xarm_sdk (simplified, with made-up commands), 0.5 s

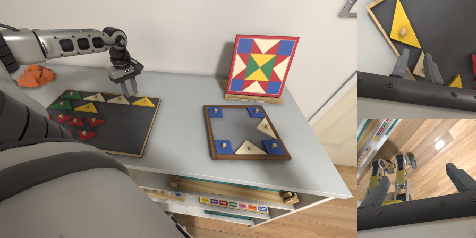R 274 -296 1059, 0 0 -100, 0 -100 0, 110. L 366 523 873, 0 -2 -100, -99 12 0, 29. Base. Head 39 47. Camera 102 50 1253, 53 43 -74, 63 -78 0
right.set_servo_cartesian([273.7, -296.5, 1059.0, -180.0, 0.0, -0.1])
right.set_gripper_position(850)
left.set_servo_cartesian([366.4, 523.2, 873.3, -179.8, -1.0, -97.1])
left.set_gripper_position(228)
base.move(0.0, 0.0, 0.0)
head.move(39.0, 47.4)

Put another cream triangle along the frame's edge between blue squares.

right.set_servo_cartesian([273.9, -296.3, 1059.1, -180.0, 0.0, -0.1])
left.set_servo_cartesian([337.4, 589.5, 855.9, -180.0, 0.3, -107.5])
base.move(-0.2, 0.0, 0.0)
head.move(38.9, 47.4)
